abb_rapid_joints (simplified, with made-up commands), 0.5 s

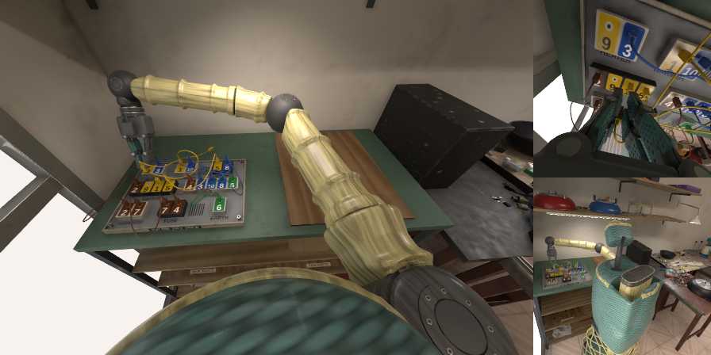R joints 94 10 96 77 121 100 89, 703 176 129, -45 14 -88, -30 -95 1, 11. Torso joints 498. Base. Head -22 46. Camera 125 -31 528, 64 -26 -72, -38 -93 0
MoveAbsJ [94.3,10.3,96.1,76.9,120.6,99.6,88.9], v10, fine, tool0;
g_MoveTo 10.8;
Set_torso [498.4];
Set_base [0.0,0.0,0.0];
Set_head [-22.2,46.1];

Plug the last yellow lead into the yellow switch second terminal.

MoveAbsJ [93.3,7.8,95.7,73.4,121.3,99.3,87.9], v60, fine, tool0;
g_MoveTo 0.0;
Set_head [-22.0,46.1];
